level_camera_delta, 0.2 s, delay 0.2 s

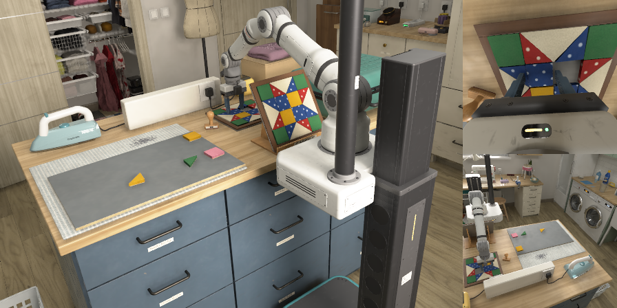R -35 660 1776, 0 100 0, 84 0 55, 62. Base. Camera 683, -3 45 89, 100 8 0

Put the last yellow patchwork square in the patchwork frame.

R488447469500498500507 B500500500
